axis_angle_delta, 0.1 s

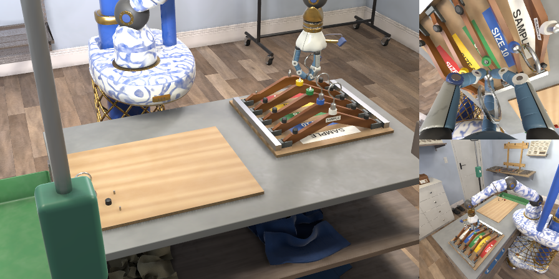R 383 475 159, -1 -1 -100, 51 -86 0, 10, tips 0 -15 146, 11 6 146, -11 6 146. Base. Camera 1873 -360 921, -82 28 -51, 33 94 -2

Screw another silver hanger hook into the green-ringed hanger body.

position: -0.3 1.0 -1.3; rotation: 0.98 -0.16 0.11 0.4; gripper: 0.0; thumb: 0.0 0.9 -0.4; index: -0.9 -0.7 -0.6; middle: 0.9 -0.7 -0.6
base: 0.0 0.0 0.0
